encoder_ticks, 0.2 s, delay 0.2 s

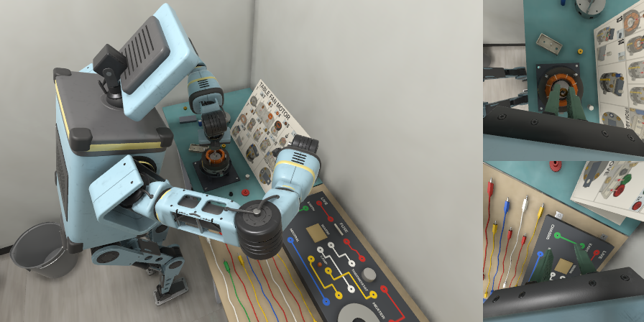R joints 139 58 -118 100 -77 83 -83, 497 -355 1013, -1 -1 -100, 86 52 -1, 42. L joints 134 -7 -104 100 105 -95 -11, 364 -33 1010, 15 38 -91, 93 -38 0, 15. Torso joints 441. Base. Camera 50 -741 1794, 35 56 -75, 86 -50 3
3628,2703,709,3182,1169,2998,1102,42,3574,1969,868,3182,3241,970,1926,15,441,0,0,2048

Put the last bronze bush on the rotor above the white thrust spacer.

3628,2703,709,3182,1169,2998,1102,42,3562,1966,859,3184,3229,978,1931,0,441,0,0,2048
